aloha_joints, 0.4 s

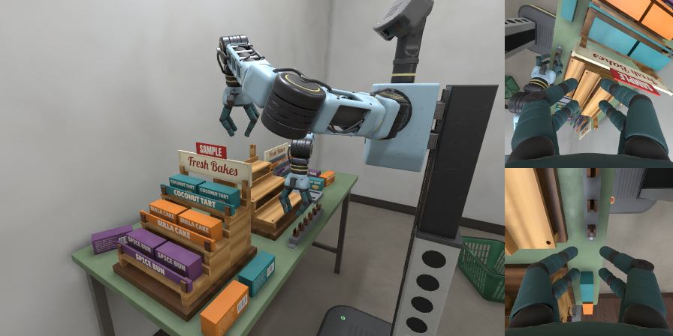R joints 88 -6 -113 94 84 -57 -78, 314 142 111, -1 19 -98, -100 1 1, 29, tips 18 -23 131, 19 23 131, -19 23 131, -19 -22 131. L joints 103 70 -77 106 109 -100 -117, 443 282 407, 9 -23 -97, 93 37 0, 30, tips 19 23 131, 19 -23 131, -19 -23 131, -19 23 131. Torso joints 762. Base. Camera 6 907 532, 51 -80 -31, -85 -53 0
[1.792, 1.215, -1.339, 1.845, 1.899, -1.753, -2.042, 0.27, 0.019, 0.023, 0.131, 0.019, -0.023, 0.131, -0.019, -0.023, 0.131, -0.019, 0.023, 0.131, 1.532, -0.097, -1.964, 1.645, 1.463, -0.996, -1.353, 0.26, 0.018, -0.023, 0.131, 0.019, 0.023, 0.131, -0.019, 0.023, 0.131, -0.019, -0.022, 0.131, 0.762, 0.000, 0.000, 0.000]

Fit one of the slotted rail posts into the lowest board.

[1.792, 1.214, -1.338, 1.844, 1.899, -1.754, -2.042, 0.27, 0.019, 0.023, 0.131, 0.019, -0.024, 0.131, -0.019, -0.023, 0.131, -0.019, 0.023, 0.131, 1.463, -0.107, -2.030, 1.635, 1.349, -0.902, -1.301, 0.26, 0.018, -0.023, 0.131, 0.019, 0.023, 0.131, -0.019, 0.023, 0.131, -0.019, -0.022, 0.131, 0.762, 0.000, 0.000, 0.000]
